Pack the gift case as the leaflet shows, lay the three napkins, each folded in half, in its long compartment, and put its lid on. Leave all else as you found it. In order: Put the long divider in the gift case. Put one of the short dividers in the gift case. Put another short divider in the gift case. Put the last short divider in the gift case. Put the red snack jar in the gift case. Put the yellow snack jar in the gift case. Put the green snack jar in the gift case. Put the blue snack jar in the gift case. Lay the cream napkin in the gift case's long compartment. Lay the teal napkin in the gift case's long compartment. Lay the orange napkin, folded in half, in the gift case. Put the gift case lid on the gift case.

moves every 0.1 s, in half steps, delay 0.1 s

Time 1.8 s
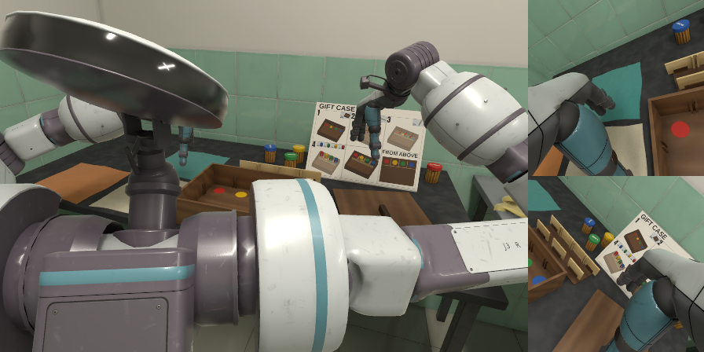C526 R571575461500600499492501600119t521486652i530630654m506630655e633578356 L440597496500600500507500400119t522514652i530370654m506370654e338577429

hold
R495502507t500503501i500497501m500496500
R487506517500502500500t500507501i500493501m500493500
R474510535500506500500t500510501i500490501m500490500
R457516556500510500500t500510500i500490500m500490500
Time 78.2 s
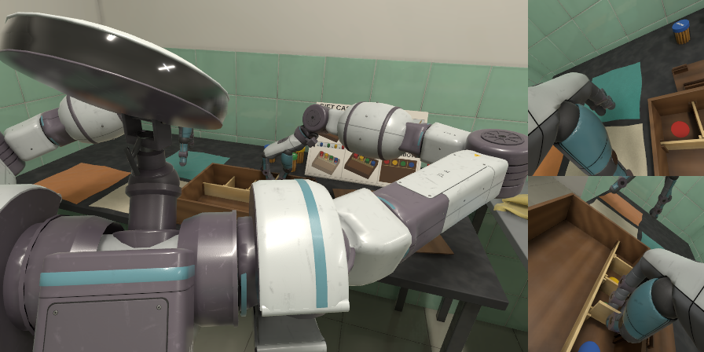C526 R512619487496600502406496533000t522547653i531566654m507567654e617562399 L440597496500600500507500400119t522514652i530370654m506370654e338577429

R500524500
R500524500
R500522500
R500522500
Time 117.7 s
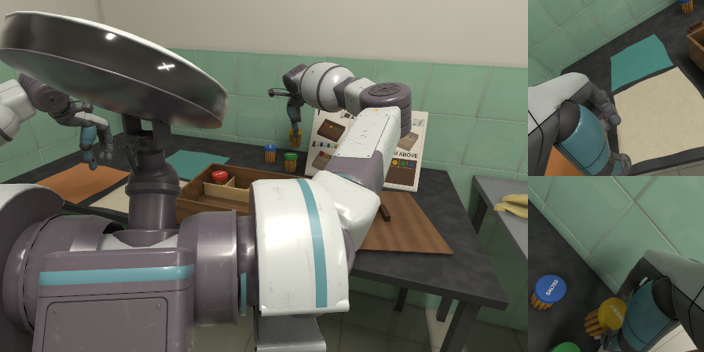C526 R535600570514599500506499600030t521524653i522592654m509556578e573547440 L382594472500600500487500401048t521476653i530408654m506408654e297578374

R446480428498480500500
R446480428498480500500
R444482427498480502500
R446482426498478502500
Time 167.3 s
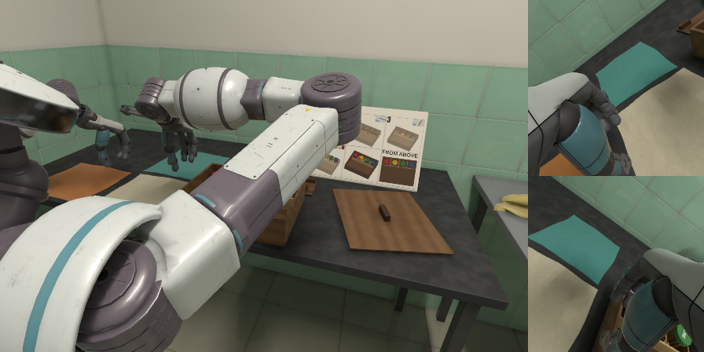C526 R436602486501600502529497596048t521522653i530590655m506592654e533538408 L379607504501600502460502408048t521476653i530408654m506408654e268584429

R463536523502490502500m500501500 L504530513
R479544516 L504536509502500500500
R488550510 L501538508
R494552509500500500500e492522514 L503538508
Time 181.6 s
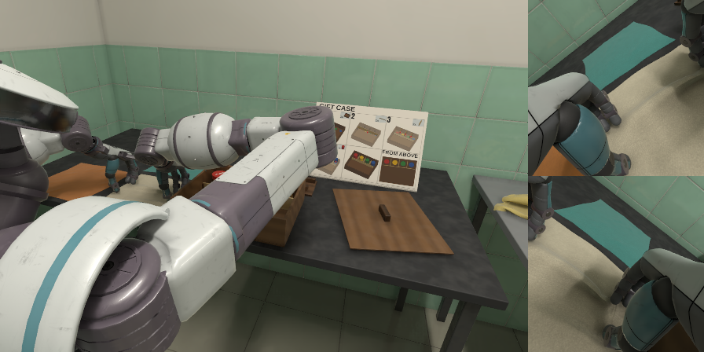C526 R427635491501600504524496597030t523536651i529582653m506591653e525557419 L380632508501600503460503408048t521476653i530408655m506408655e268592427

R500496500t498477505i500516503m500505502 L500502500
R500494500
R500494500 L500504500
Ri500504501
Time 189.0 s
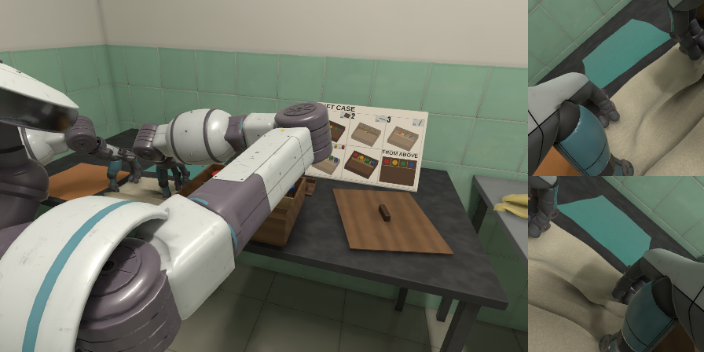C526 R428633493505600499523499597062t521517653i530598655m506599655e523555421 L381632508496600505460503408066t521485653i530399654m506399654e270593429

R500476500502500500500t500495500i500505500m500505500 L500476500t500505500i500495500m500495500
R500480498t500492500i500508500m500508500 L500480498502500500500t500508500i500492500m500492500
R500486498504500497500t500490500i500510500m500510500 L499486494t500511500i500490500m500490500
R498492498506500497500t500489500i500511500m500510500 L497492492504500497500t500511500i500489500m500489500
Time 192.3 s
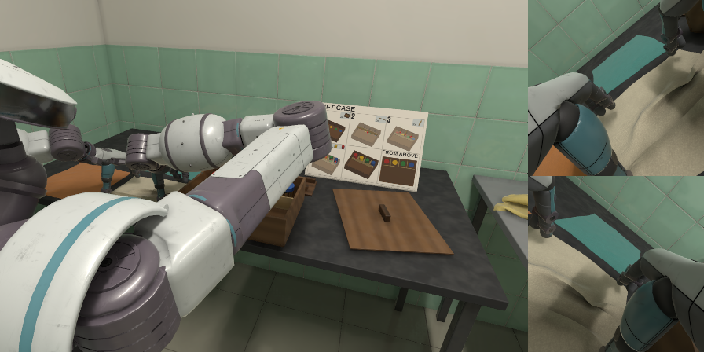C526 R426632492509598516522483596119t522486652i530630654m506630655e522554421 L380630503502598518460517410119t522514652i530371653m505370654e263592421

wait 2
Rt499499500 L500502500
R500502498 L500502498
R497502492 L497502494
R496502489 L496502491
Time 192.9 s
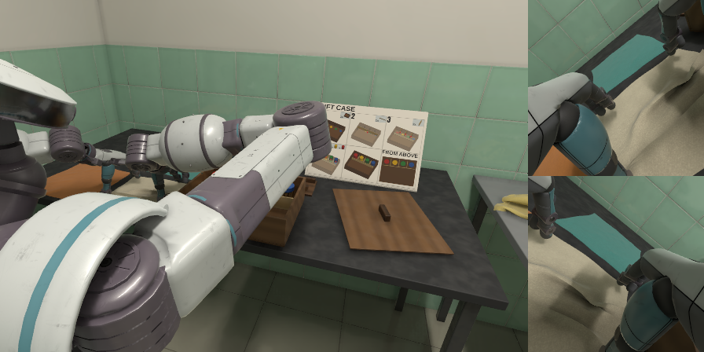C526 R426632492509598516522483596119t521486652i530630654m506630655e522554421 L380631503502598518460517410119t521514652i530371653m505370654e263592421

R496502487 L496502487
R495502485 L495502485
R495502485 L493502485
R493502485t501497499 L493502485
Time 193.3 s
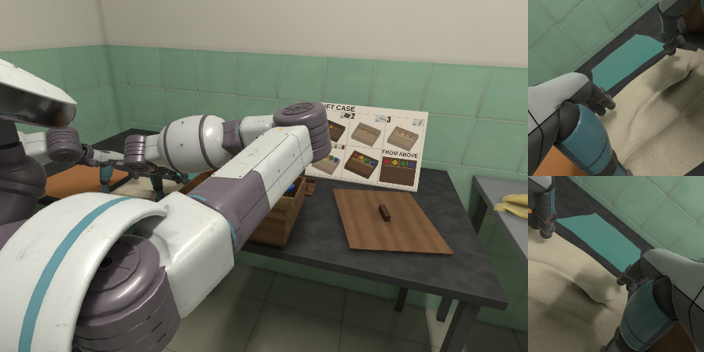C526 R425632489509598516522483596119t521488652i530630654m506630655e522555421 L379631500502598518460517410119t521513652i530371653m505370654e262592419

R493502485 L496502487t500502499
R493502485t501496499 L496502487
R495502485e498494500 L496502487t500504499
R495502485 L495502485t501504499
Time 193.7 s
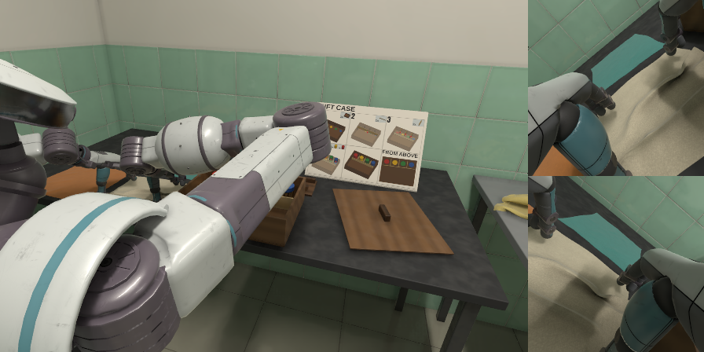C526 R424632486509598516522483596119t521486652i530630654m506630655e522555421 L378631498502598518460517410119t521512652i530371653m505370654e260591417

R495502485 L493502485t501504499
R493502485t501498499 L494502487
R493502485 L496502487
R493502485 L495502485
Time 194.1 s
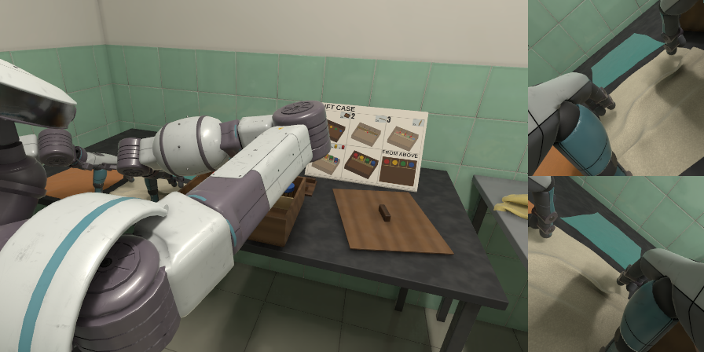C526 R423632483509598516522483596119t521486652i530630654m506630655e522554421 L377631495502598518460517410119t521514652i530371653m505370654e259590415

R495502485 L495502485
R495502485 L494502487t501503499
R496502489 L496502489
R497502492t500499499 L497502492
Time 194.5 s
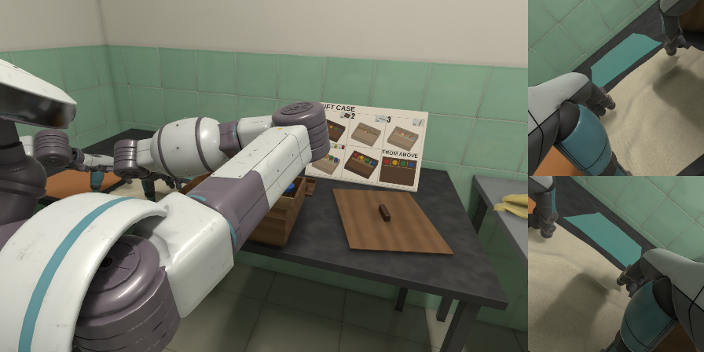C526 R422632480509598516522483596119t522486651i530630654m506630655e521555421 L376631492502598518460517410119t522513652i530371653m505370654e257590413

R497502496 Lt500503498
Rt500500499
Rt501500500 Lt500502499
Rt501502501 L500500500t501500500
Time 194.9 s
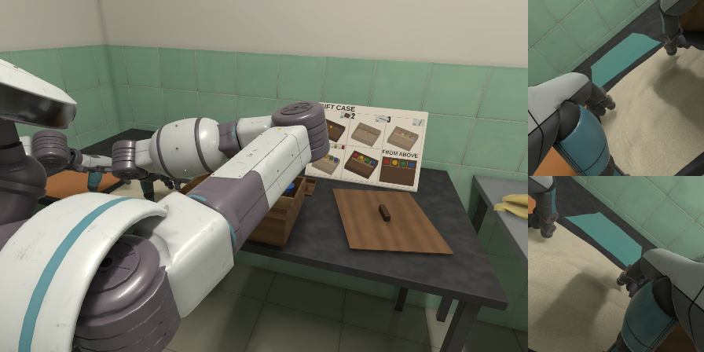C526 R422632479509598516522483596119t521487651i530630654m506630655e521555422 L376631491502598518460517410119t522514651i530371653m505370654e257589413

Rt502503501 Lt501499500
Rt502504501 Lt501498500
Lt501496501
Lt500495501
hold
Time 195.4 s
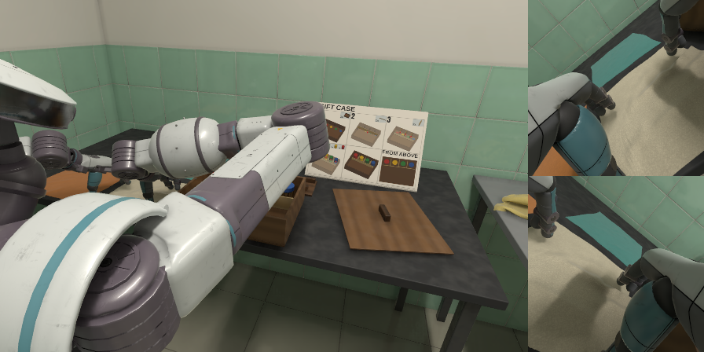C526 R422632479509598515522483596119t522489651i530630654m506630655e521555422 L376631491502598518460517410119t522513651i530371653m505370654e257589413

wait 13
Rt501503501
hold
hold
hold
hold
hold
hold
hold
Rt500502500
hold
R500502498
R499502496e496492501 L500502500
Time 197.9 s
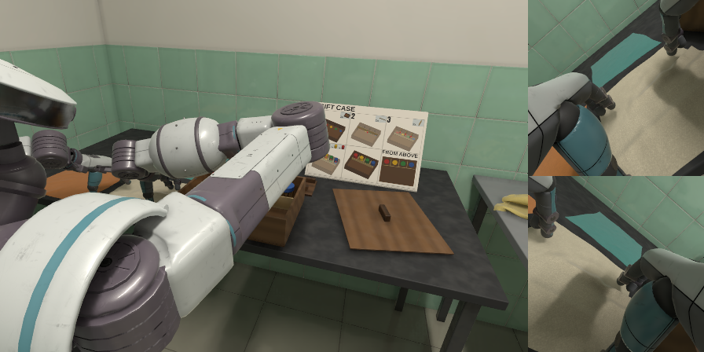C526 R422632479509598515522483596119t522490651i530630654m506630655e521555422 L376631491502598518460517410119t522510651i530371653m505370654e257589413

R497502492
R496502489
R496502487 L500502500
R496504487 L500502498
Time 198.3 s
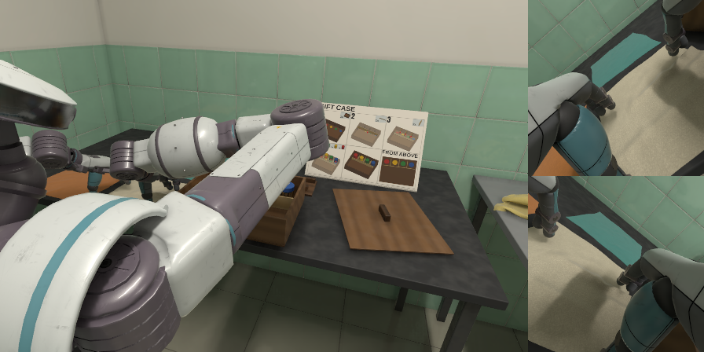C526 R421632477509598516522483596117t522493652i530630654m506630655e521553422 L376631491502598518460517410119t522510651i530371653m505370654e257589413

R496504487t501498500
R493502485 L500500498
R496498487 L500496500
R497490492 L500488500
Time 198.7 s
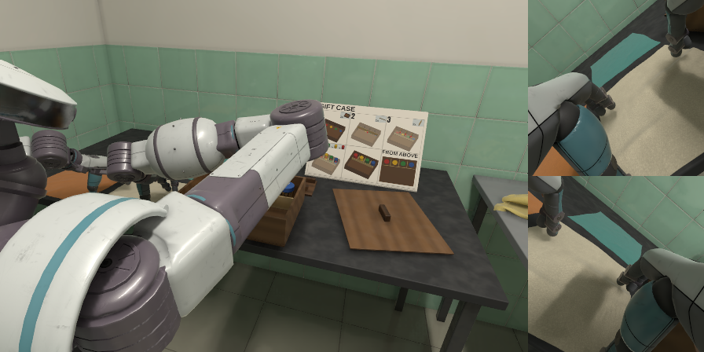C526 R420632475509598516522483596116t522494652i530630654m506630655e520554422 L376631490502598518460517410119t522509652i530371653m505370654e256589413

R500482500t499509502i500497501m500497499 L500482500t499489503i500507501m500503500
R500480502t499512501i500494501m500493499 L500480502500500500500t499486502i500510501m500507500
R503486506498500500500t499514501i500491501m500491500 L501486506498500500500t500486501i500512501m500510500
R504494509496500501500t500510500i500490500m500490500e501488496 L502494510t500491500i500510500m500510500
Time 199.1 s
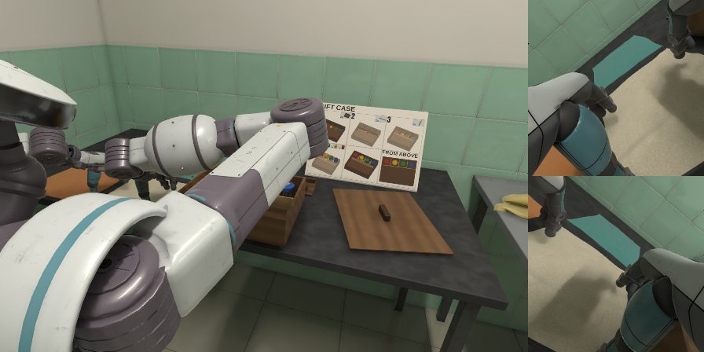C526 R420629474509598516522483596103t522502654i530624655m506625654e520553422 L376628490502598518460517410100t521498654i530380655m506375654e256589413

R504498513496500501500t500509500i500490500m500489501e500494498 L504500511496500503500t500492499i500510500m500510500
R504498511496500501500t500509500i500490500m500489500e502496498 L504500511496500503500t500492500i500510500m500511500e509500515
R506504509496500501500t500508500i500490500m500489500 L504504509496500503500t500492500i500510500m500511500
R507494515496500501500t500501500i500490500m500490500 L502494514498500500500t500498500i500510500m500511500
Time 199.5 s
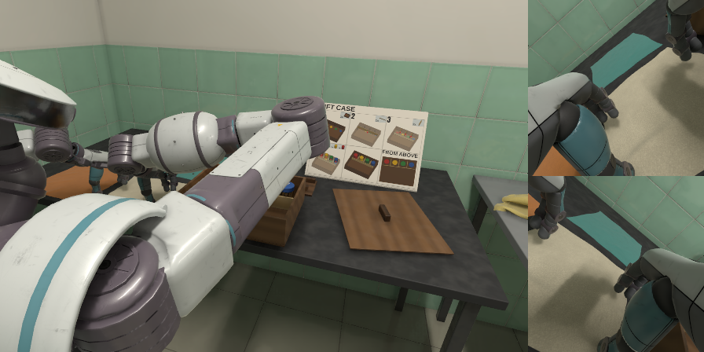C526 R421629477508599513522486596077t522514654i530611655m506611655e521552421 L376628492501599515460514410076t522487653i530393655m506389654e258589415

R506502511t500501500i500490500m500490500 L504500509496500501500t500498500i500505500m500510500
R504500513496500501500t500501500i500496500m500495500 L504500511496500503500i500504500m500505500
R504500513496500501500i500496500m500495500 L504502511496500503500t500502500i500501500m501500500
R504500513496500501500t500502500 L502500512t500493500i500506500m500502500
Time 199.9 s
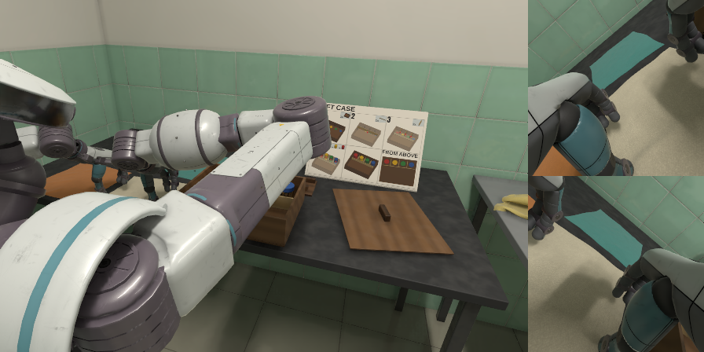C526 R422628479508599510522488597065t522516654i530601655m506601655e522552421 L377627495500599513459512409064t522484653i530401655m506399654e260589418

R506500511496502501500t500506499i500494499m500497499 L504500511496500501500t499500500i500501500m500501500
R506500511496502501500t500499500i500499500m500499500 L504500511496500503500t500498500i500502500
R506500513496500501500t499500500 L504500511496500503500t500501500i500498500m500502500
R506502513496500501500 L504500511
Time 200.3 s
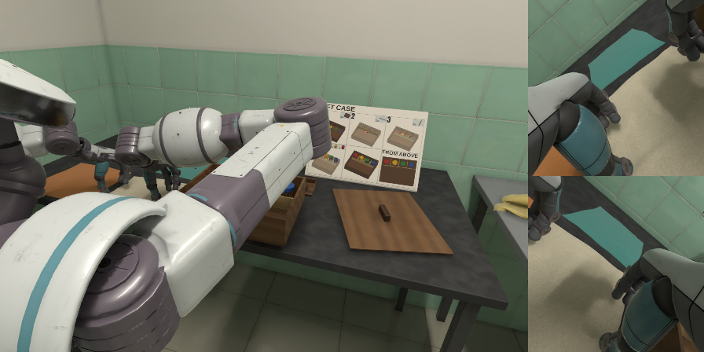C526 R423628481508599507523491597059t522518653i530597655m506598654e522552420 L378627497498599511459509409060t521482653i530403655m506400654e262590420

R504500513496500501500 L504498511496498501500
R504500511496500501500e504494497 L502498512
R504498513496500501500 L502500512496500503500
R506498513496500501500 L504502511496500503500
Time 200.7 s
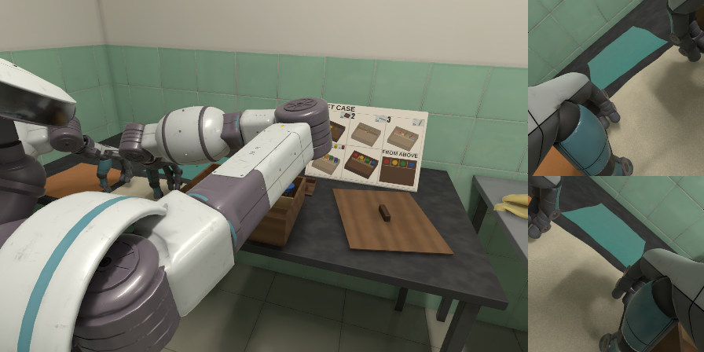C526 R424628484507600504523495597060t521518653i530598655m506598655e522552420 L378627499498600508460507409060t521482653i530402655m506402654e264590423

R506502511496500501500 L504502511496500503500
R506502513496500503500 L504500511
R504500513496500503500 L504500509496500501500
R504498511496500501500 L504500509
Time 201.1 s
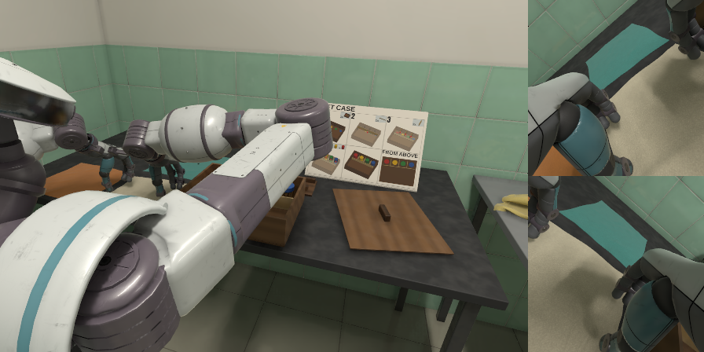C526 R425629487506600501523498597060t521518653i530598655m506598655e523552420 L379627501496600506460504409060t521482653i530402655m506402654e266590425

R503498508 L501500508498500502500
hold
hold
hold
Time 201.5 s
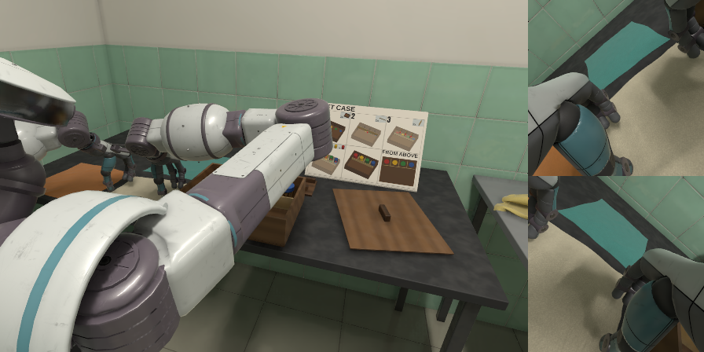C526 R426628488506600500523499597060t521518653i530598655m506598655e523553420 L379627503495600505460502408060t521482653i530402655m506402654e268591427

R500504500 L500504500
R500510500 L500508500
R500520502498500500500 L500516498
R500522502 L499520496498500500500
R500522500 L499520496
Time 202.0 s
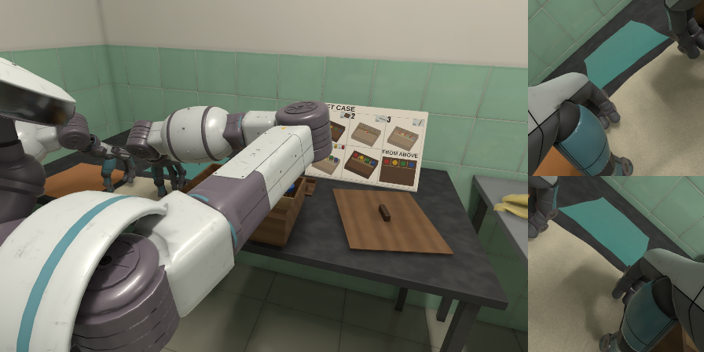C526 R426631488506600499523500597060t521518653i530598655m506598655e523554420 L379629502495600505460502408060t521482653i530402655m506402654e267591426

R500516500e498504502 L500516498
R500512500e496502503 L500512500
R500508500e496502503 L498510500
R500508500e498502500 Le498496498
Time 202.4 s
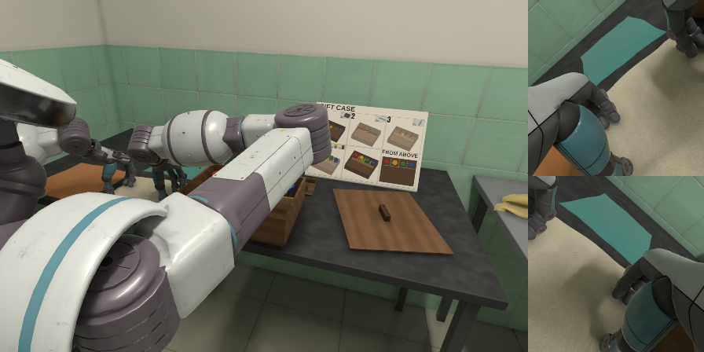C526 R426634488506600499523500597060t521518653i530598655m506598655e523555421 L379633502495600504460501408060t521482653i530402655m506402654e267593426

R500506500 L500504500
R500504500t501500500
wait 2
Rt501502500i500498500m500498500 Lt500498500i500502500m500502500
Rt500505500i500495500m500495500 Lt500495500i500505500m500505500
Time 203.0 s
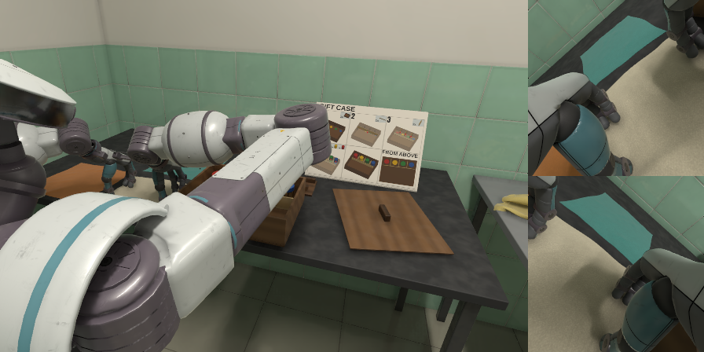C526 R426635488506600499523500597060t521518653i530598655m506598655e522556421 L379633502495600504460501408060t521482653i530402655m506402654e267592426

Rm500495500 Li500505500m500505500
Ri500494500m500495500 Lt500495500i500505500m500505500
Rt501505500i500494500m500495500 Lt500495500i500505500m500505500
Ri500494500m500495500 Li500506500m500505500
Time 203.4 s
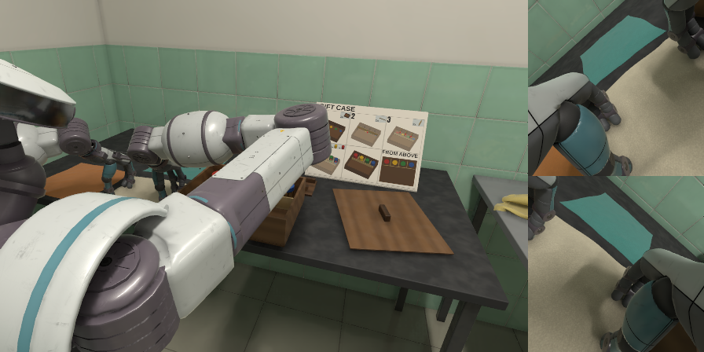C526 R426634488506600499523500597053t521520653i529594655m506592655e522556421 L379633502495600504460501408052t521480654i530407655m506408654e267592426

Rt501505500i500493500m500495500 Lt500495500i500506500m500505500
Rt500506500i500493500m500495500 Lt501494500i500506500m500505500
Rt500506500i500493500m500495500 Lt501493500i500506500m500505500
Rt500506500i500492499m500495500 Lt501493499i500506500m500505500
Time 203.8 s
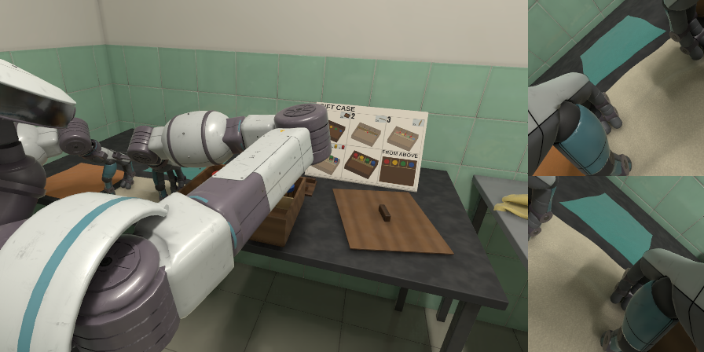C526 R426634488506600499523500597043t521523654i529588655m506586655e522556421 L379633502495600504460501408043t521478654i530415655m506414654e267592426

Rt500507500i500491499m500495500 Lt500492499i500506500m500505500
Rt500507500i500492500m500495500 Lt500493500i500506500m500505500
Rt500508499i500495500m500495500 Lt500495500i500506500m500505500
Rt500509499i501494500m500495500 Lt500495500i500507499m500505500
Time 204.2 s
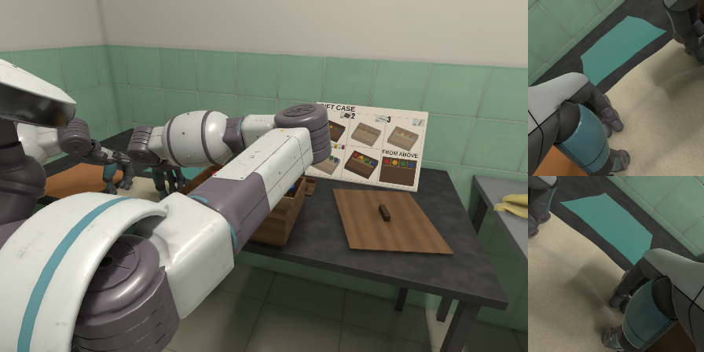C526 R426634488506600499523500597031t521527654i529578655m506579655e522556421 L379633502495600504460502408029t521469653i530421655m506420654e267592426

Rt501509499i501493500m500495500 Lt500494500i500507499m500505500
Rm500495500 Lt500494500i500507500m500505500
Rt500505500i500492499m500495500 Lt500493500i500505500m500505500
Rt500504500i500491499m500495500 Lt500492499i500506500m500505500
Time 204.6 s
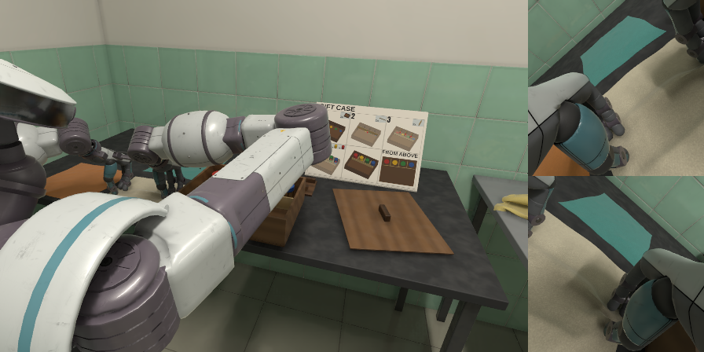C526 R426634488506600499523500597016t521537653i530573656m506573655e523556421 L379633502495600504460501408018t521466654i530429655m506427655e267592426

Rt500505500i500491499m500494500 Lt500491499i500506500m500505500
Rt500505500i500491499m500494500 Lt500492499i500504500m500505500
Rt500505500m500494499 Lt500494500i500505499m500505500
Rt500505500m500494500 Lt500495500m500505500
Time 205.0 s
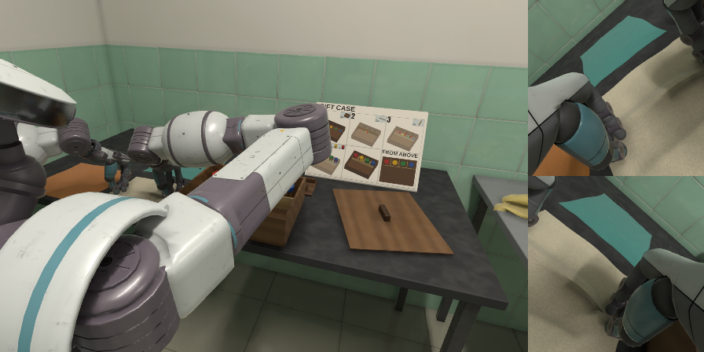C526 R426634488506600499523499597003t522542653i530565656m506566655e522556421 L379633502495600504460501408003t521457653i530436655m506433655e267592426

Rt500505500 Lt500495500m500505500
Rt500506500 Lt500494500
Rt500507499 Lt500493500
Rt500508499 Lt500492499
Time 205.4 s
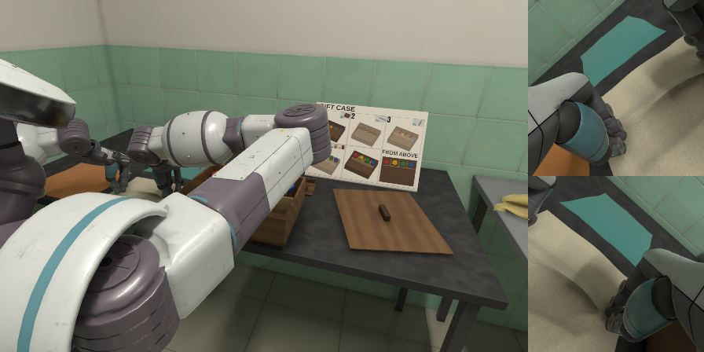C526 R426634488506600499523500597000t521545654i530560654m506560655e522556421 L379633502495600504460501408000t521454654i530438655m506439655e267592426

Rt500508499 Lt501490497i500506498m500502499
Rt500508499 Lt503476491i499515494m500507496
Rt501511497i499495498m500498498 Lt505465484i498524489m501511494
Rt503524491i498486494m500493496 Lt505461481i498526487m501511493
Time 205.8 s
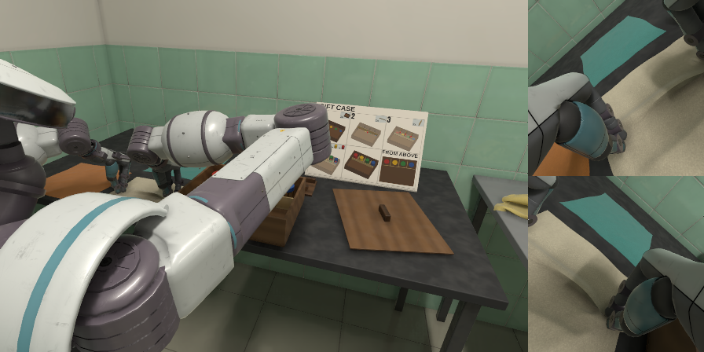C526 R426634488506600499523500597000t521548655i530561654m506561655e522556421 L379633502495600504460501408000t521450654i530438655m506441654e267592426

Rt505536483i498478489m501489493
Rt507539481i499476488m501489494
Rm501490494 Lt507464482m503508495
hold
